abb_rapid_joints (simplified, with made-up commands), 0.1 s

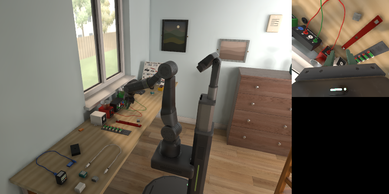R joints 11 14 99 -5 45 -55, 487 -167 158, 36 -14 -92, -65 67 -35, 38. Torso joints 335. Base. Camera -171 1145 870, 32 -86 -40, -94 -35 1
MoveAbsJ [11.4,13.5,99.4,-5.1,44.7,-54.6], v10, fine, tool0;
g_MoveTo 37.5;
Set_torso [335.4];
Set_base [0.0,0.0,0.0];

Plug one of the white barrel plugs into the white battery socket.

MoveAbsJ [7.8,12.6,100.3,-3.5,45.4,-54.6], v200, fine, tool0;
Set_base [0.0,-0.1,0.0];
